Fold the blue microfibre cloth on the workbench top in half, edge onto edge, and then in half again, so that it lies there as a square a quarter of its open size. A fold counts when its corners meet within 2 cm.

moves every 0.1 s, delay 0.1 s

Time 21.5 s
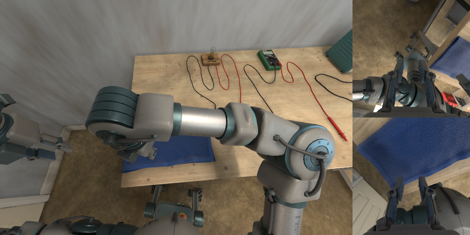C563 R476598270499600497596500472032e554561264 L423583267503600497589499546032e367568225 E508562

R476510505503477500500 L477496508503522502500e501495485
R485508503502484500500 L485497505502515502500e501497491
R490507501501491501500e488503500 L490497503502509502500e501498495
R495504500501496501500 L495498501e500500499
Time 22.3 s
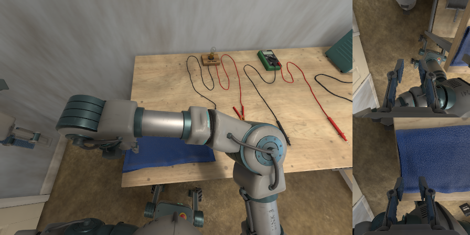C563 R463604273500600500599500511032e541565266 L410581272501600500599499511032e368566216 E508562

hold
R501503499
R503513498500501500500
R504518498
R503517499
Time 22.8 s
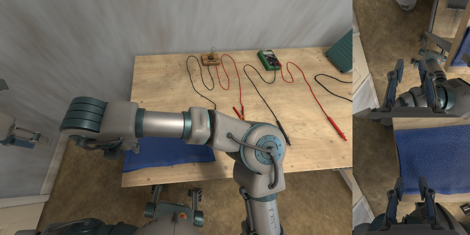C563 R463607273500600500599500510032e542566267 L410581272500600500599500511032e368566216 E508562

R501512499
R500506498
R501503498
R501502499
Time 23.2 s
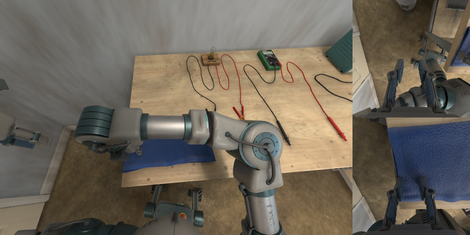C563 R463612273500600500600500510032e543569268 L410581272500600500599500511032e367566216 E508562

L501499499
hold
R501501499
hold
hold
